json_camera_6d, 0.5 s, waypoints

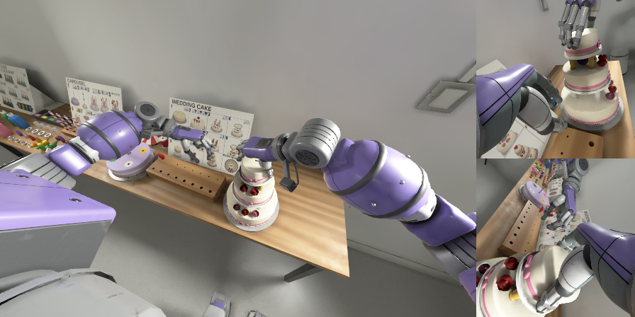R 49 22 484, 3 46 89, -83 -49 28, 90, tips 14 -8 124, 21 100 126, 4 94 126, -13 95 122. L -131 -2 584, 29 82 49, -94 34 0, 29, tips 15 -25 125, 24 -68 126, 6 -69 125, -10 -41 65. Base. Head 20 48. Camera 635, 0 -67 -74
{"right": {"position": [0.049, 0.022, 0.484], "rotation": [-0.563, 0.743, -0.362, -0.826, -0.490, 0.278], "gripper": 0.090, "thumb": [0.014, -0.008, 0.124], "index": [0.021, 0.100, 0.126], "middle": [0.004, 0.094, 0.126], "ring": [-0.013, 0.095, 0.122]}, "left": {"position": [-0.131, -0.002, 0.584], "rotation": [0.165, 0.466, -0.869, -0.942, 0.336, 0.001], "gripper": 0.029, "thumb": [0.015, -0.025, 0.125], "index": [0.024, -0.068, 0.126], "middle": [0.006, -0.069, 0.125], "ring": [-0.010, -0.041, 0.065]}, "base": [0.000, 0.000, 0.000], "head": [0.351, 0.839]}

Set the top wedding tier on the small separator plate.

{"right": {"position": [0.049, 0.022, 0.484], "rotation": [-0.563, 0.743, -0.362, -0.826, -0.491, 0.278], "gripper": 0.092, "thumb": [0.014, -0.009, 0.124], "index": [0.021, 0.102, 0.126], "middle": [0.004, 0.095, 0.126], "ring": [-0.013, 0.097, 0.122]}, "left": {"position": [-0.174, -0.009, 0.611], "rotation": [0.342, 0.469, -0.814, -0.902, 0.406, -0.145], "gripper": 0.027, "thumb": [0.015, -0.026, 0.124], "index": [0.024, -0.067, 0.125], "middle": [0.006, -0.068, 0.125], "ring": [-0.010, -0.041, 0.066]}, "base": [0.000, 0.000, 0.000], "head": [0.350, 0.839]}
